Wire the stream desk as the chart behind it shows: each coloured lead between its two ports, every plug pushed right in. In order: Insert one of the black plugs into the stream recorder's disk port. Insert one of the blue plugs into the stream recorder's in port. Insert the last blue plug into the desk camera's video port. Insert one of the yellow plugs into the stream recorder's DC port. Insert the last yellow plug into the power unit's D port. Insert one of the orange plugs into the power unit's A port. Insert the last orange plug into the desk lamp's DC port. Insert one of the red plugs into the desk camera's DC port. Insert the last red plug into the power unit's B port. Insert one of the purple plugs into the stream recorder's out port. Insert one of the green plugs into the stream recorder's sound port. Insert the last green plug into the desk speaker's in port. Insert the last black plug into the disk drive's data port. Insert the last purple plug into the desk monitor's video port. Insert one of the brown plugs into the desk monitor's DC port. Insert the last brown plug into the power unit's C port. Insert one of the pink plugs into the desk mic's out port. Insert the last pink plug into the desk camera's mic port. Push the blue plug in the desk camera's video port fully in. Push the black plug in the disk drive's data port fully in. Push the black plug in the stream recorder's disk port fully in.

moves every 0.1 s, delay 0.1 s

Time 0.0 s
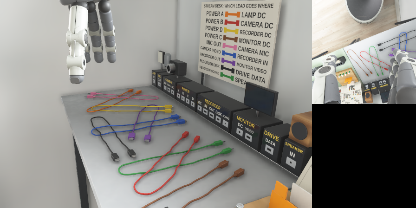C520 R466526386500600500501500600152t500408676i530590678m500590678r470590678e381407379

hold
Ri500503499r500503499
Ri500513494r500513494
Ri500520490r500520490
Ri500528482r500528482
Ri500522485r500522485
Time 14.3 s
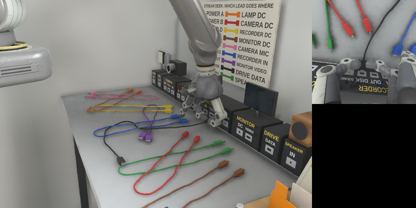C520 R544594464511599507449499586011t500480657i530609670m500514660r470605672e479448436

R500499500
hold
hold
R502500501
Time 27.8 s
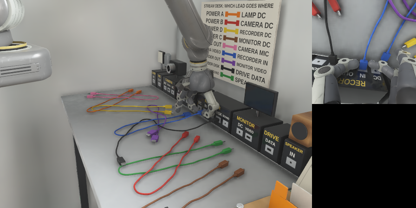C520 R541593484511599509445498584023t500475657i530597676m500521660r470596676e478449447

R493501499498505502500
R492501499498505502500r500499500
R492500498498505502500i500505497m500501500r500505497
R493500497498504502500
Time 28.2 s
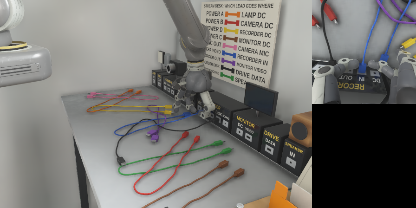C520 R537594483508599505452499588023t500475657i530597676m500522660r470596676e477448450

R496500499499502501500i500516491r500516491
Ri500516490r500520488
Ri500516489r500519487
Rt500504501i500513489m500495500r500516488
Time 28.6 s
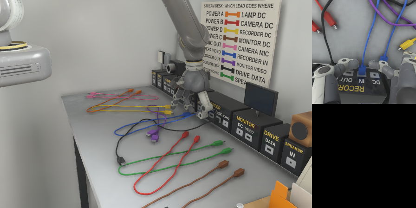C520 R536594483508600504454500589024t500475657i530613667m500522660r470613666e477448450

Rt500505501
Rm500495500
Rt500504500m500494500
Rt500504500m500495500
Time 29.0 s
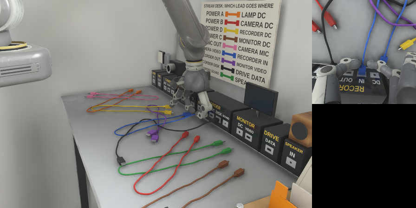C520 R536594483508600504453500588015t500479658i530620661m500518660r470625657e477448450

Rm500494500
Rt500504500m500494500
Rt500504499m500494499
Rt500505499m500495499
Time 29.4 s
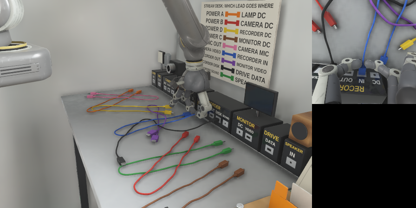C520 R536594483508600504453500588003t500483659i530620661m500510660r470625657e477448450

Rm500497500
Rt500500499m500499500
Rt500503497i500503497m500493496r500497502
Rt500507495i500499501m500487492r500493506
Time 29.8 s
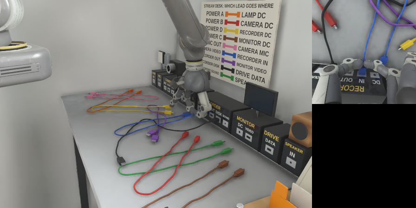C520 R536594483508600504453500588001t500485658i530620661m500509661r470624657e477448450

R500499501t500508496i500496503m500486492r500493506
R501498501t500506497i500496503m500491495r500492506
R502497501t500503499m500495498r500492506
R503497502i500498501
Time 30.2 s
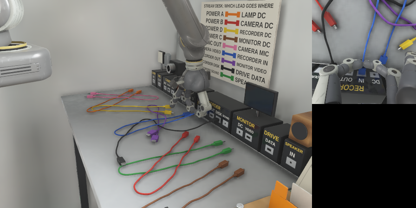C520 R536593483508600504453500589000t500485658i530616665m500507660r470615665e477448450

R504497502r500498501
R506498503r500501499
R507499503
R507500504
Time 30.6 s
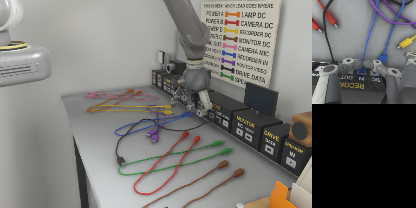C520 R537593483507600504454500589000t500485658i530614665m500507660r470613666e477448451

R508500504
R509499505500500499500
Ri500501499r500502499
hold
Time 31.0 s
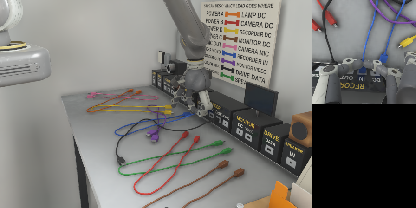C520 R537593484508600504455500589000t500485658i530614665m500507660r470615665e477448451

hold
R509497504
R509496504
R509497503
R510498501t500505498i500499501m500494496r500498501
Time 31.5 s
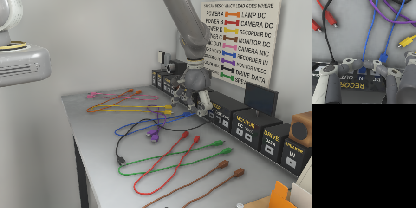C520 R537593484507600504455500589000t500485658i530615664m500507660r470616664e477448451

R510500501i500498502m500493496r500497502
R510501502i500497503m500492495r500496502
R509502504t500505497i500496503m500490495r500497502
R508502506r500497502
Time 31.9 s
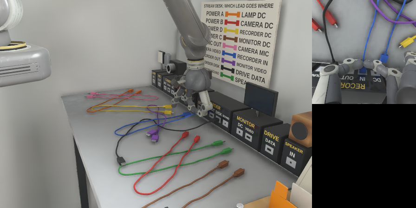C520 R537593483508600504455500589000t500486658i530614666m500508660r470612666e477448451

R507501508t500503499i500499500m500494497r500499501
R507499509m500494497r500501500
R508498506
R509498504t500505498m500492496
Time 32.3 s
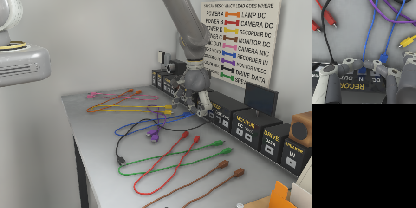C520 R537593484508600504455500589000t500486658i530611667m500507660r470612667e477448451

hold
R509499504t500506497i500498501m500491495r500499500
hold
Ri500497502m500489494r500498501
Rt500507496i500497502r500496502
Ri500497502m500488493r500496503
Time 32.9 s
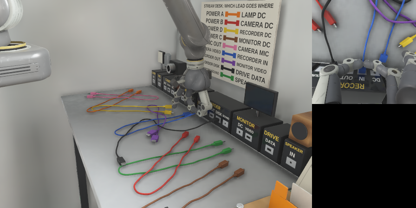C520 R537593484508600504455500589000t500486658i530609668m500507660r470610668e477448451

R509498504t500508496i500497502m500487493r500495503
R509496504i500497502m500487492
R510495504t500509495i500496502m500486491r500496502
R511496502
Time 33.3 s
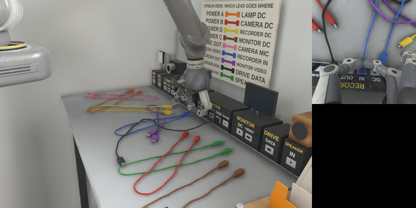C520 R537593484507600504455500589000t500486658i530605671m500507660r470605671e477448451

R511498501t500510494i500496502m500484490r500496502
R511500501
R511501502t500510494i500496502m500482489r500496502
R510502504t500511493i500496502m500482488r500496502
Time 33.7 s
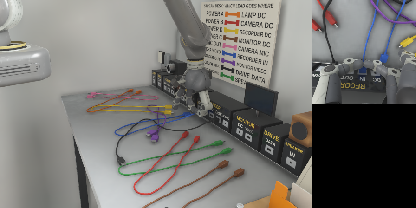C520 R537593483507600504455500589000t500487658i530602673m500508660r470601673e477449451

R509503507i500496502m500481488r500496502
R508501509i500496502r500496502
R507500510t500510494m500483489
R509499507t500508496i500500501m500487493r500500501
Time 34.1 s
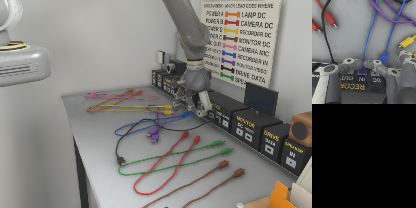C520 R537593484508600504455500590000t500486658i530597675m500507660r470597675e477448451

R510498504t500506497i500504498m500490495r500504498
Rt500503498i500508496m500494497r500508496
Ri500511494r500511494
Rt500504498i500510494m500493496r500510494
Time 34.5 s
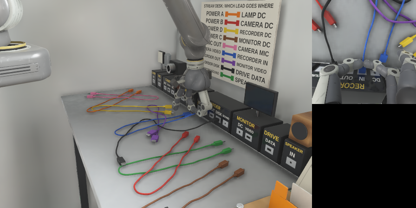C520 R537593484508600504455500589000t500486658i530602673m500507660r470602673e477448451

hold
Rt500505498m500492496
hold
R510498505t500506497m500490495r500499500
R510496505t500507497i500499501m500490494r500499501
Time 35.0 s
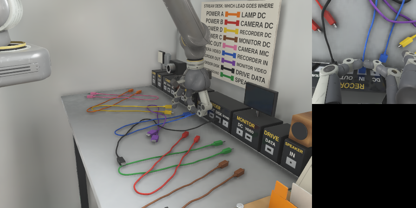C520 R537593484508600504455500589000t500486658i530610668m500507660r470610668e477448451

R511494504t500507496i500498502m500489493r500498502
R512495502t500508496i500497502m500488493r500498502
R513498500i500496502m500487492r500496502
R513500500
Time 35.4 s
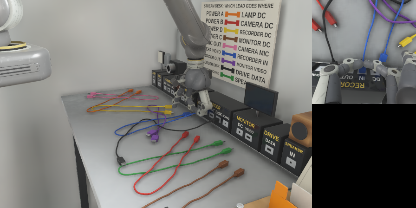C520 R537592483507600504455500589000t500486658i530608669m500507661r470608669e477448450

R512502502t500509495i500497502m500485491r500497502
R511504505i500497502r500497502
R509504508t500509494i500496502m500483490r500496502
R508502510
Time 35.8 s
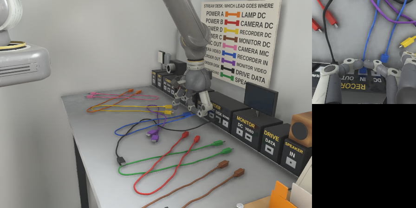C520 R538593483508600504455500589000t500487658i530605671m500508660r470605671e477449451

R508500511t500508495i500497502m500485491r500497501
R509498508t500506497i500501500m500489494r500501500
R511497505t500504498i500504498m500493497r500504498
R511498504i500508495m500494497r500508496
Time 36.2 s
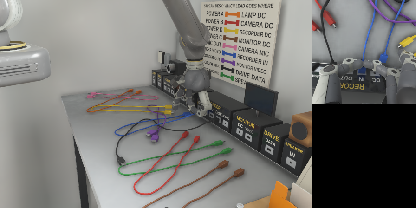C520 R537593484508600504455500590000t500486658i530602673m500507660r470602673e477448451

Ri500508495r500508495
Rt500505498i500506496m500493496
hold
Rt500506497m500491495
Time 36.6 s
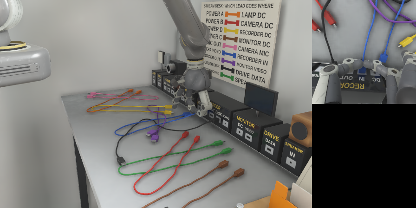C520 R537593484507600504455500589000t500486658i530610668m500507660r470610668e477448451

Ri500499501m500490495r500499500
R510499505
R506499503t500507497i500497502m500489494r500498502
R501499501t500507496
R501499501t500503498i500502498m500495496r500503499
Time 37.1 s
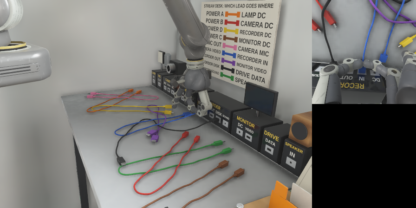C520 R537593484508600504455500589000t500486658i530609669m500507660r470610668e477448451

R501499501t500495500i500511492m500507498r500510493
Rt500490500i500516488m500516500r500513490
Rt500488500m500517500r500511491
R502500500t500488500m500512501r500508493
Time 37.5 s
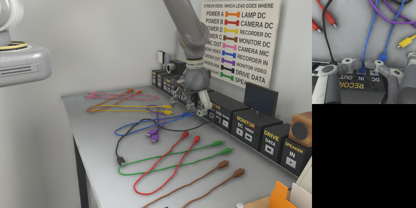C520 R537592484508600504454500589016t500479658i530622659m500519660r470621660e476447451

Rt500491500r500504496
Rt500497500r500502498
Rt500501500
hold
R499500500
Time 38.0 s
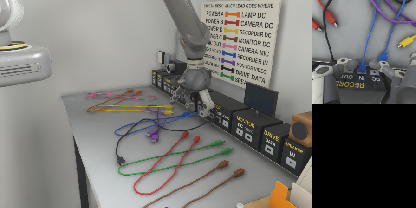C520 R537593484508600504454500589027t500473658i530624657m500523660r470624657e476448451

R498498500
R496494499
R491489496
R486484493500502500500
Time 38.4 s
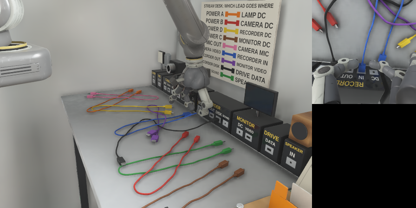C520 R535590483508600504454500589026t500474658i530624657m500524660r470624657e475445450

R479482492500511501500
R475483493500522502500
R477485496500531502500
R482486499500536502500t500499500m500502500
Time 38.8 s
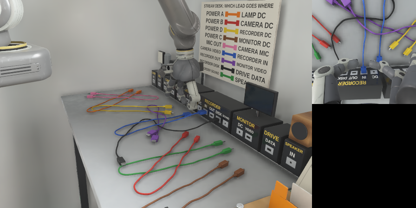C520 R525582480508600502484499599026t500474658i530624657m500524660r470625657e466435452

R484487500500538503500
R485488501500538503500m500501500e482490520
R486489501500538503500
R487488502500537502500
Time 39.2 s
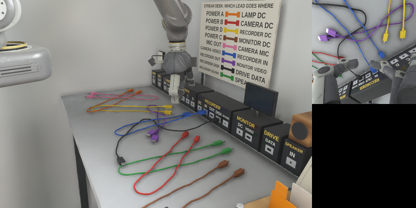C520 R519578480505600500535498593029t500473658i530624657m500525660r470625657e460431458

R489490501501537502500
R490493502502538502500
R493495503501538501500
R495497505501538501500
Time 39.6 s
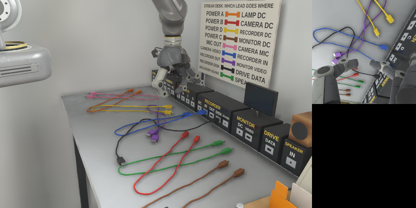C520 R514573481502600500586498551029t500473658i530624657m500525660r470625657e452427465

R497499506502537501500
R500501506502537500500
R502503508502538500500
R504506509502538500500
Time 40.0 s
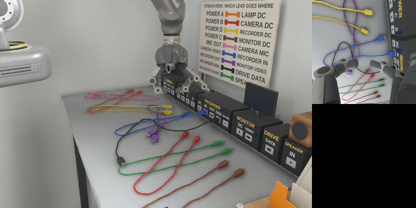C520 R514574484502600502600498493029t500473658i530624657m500525660r470625657e450429472

R506508510502538499500
R509509511501538499500
R510511511501537499500
R512513512501537498500
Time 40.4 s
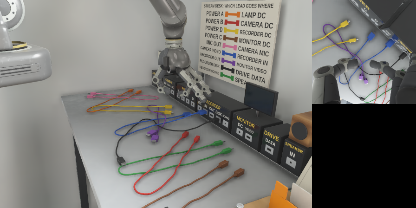C520 R517577488503600502583498444029t500473658i530624657m500525660r470625657e450433479

R513514512501538497500
R513514513501538497500
R512514512501537498500
R511514511500535498500
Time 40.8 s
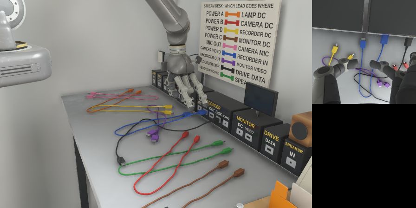C520 R523583494507600500537498407029t500473658i530624657m500525660r470625657e449442491

R509513508500526498500
R505511506500515498500
R503506502500507499500
hold
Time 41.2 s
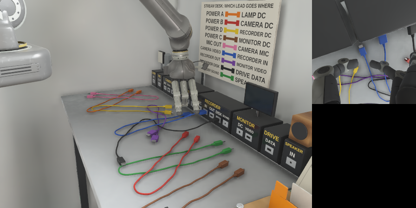C520 R526589497508600497502497400029t500473658i530624657m500525660r470625657e448453500

R500500500
hold
R500501500t500498500m500502500
R501505499500499498500
R503510499500499496500t500498500
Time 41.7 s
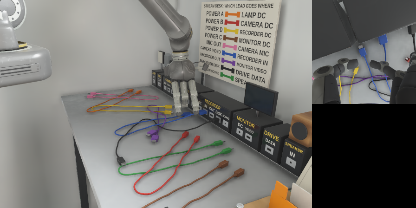C520 R527590497510599497502497400031t500472658i530624657m500526660r470625657e448453500

R504515500499499495500
R505519500499498494500
R504519500500498495500
R502516499
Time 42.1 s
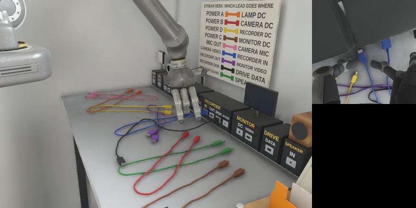C520 R528597497517599497504496400032t500471658i530624657m500527660r470625657e449456502

R500511500
R500506501
hold
hold
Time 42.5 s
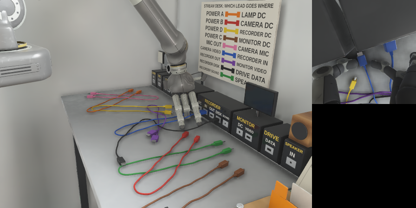C520 R529600497518598497505496400032t500472657i530624657m500527660r470625657e451458502

Rt500504501m500496500
Rt500505501m500495500
hold
R500502499m500495500
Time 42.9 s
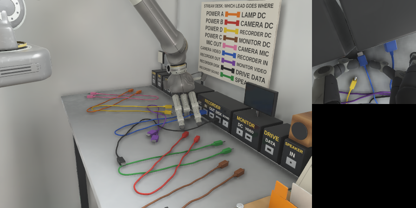C520 R529600497518598497505497400025t500475657i530624657m500523660r470625657e451458502

Rt500502501m500495500
hold
Rt500499500m500498499
Rt500503498i500495504m500492496r500495504
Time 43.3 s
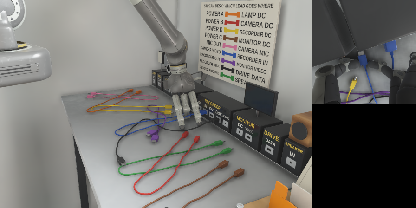C520 R529600497518598498505497400020t500477657i530624657m500520660r470625657e452458501

Rt500507496i500493506m500486492r500493506
Rt500509496i500492506m500485492r500493506
Rt500510496i500492506m500486493r500492506
Ri500492506m500486494r500492506
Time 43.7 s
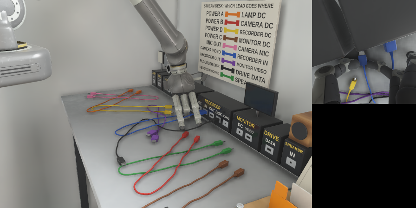C520 R529601497518598497505496400017t500477656i530616663m500517658r470620661e451458502

Rt500510496i500492505
Rt500510496i500492505m500485494r500492506
Ri500492505m500485493
Rt500511496i500492505
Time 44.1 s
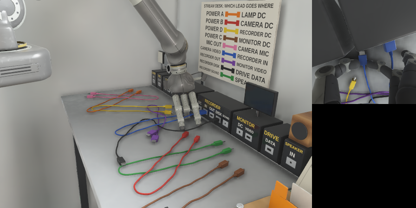C520 R529600497518598496505496400016t500478657i530607670m500517659r470618662e451459502

Rt500511495i500492504r500492506
Ri500491504
hold
hold
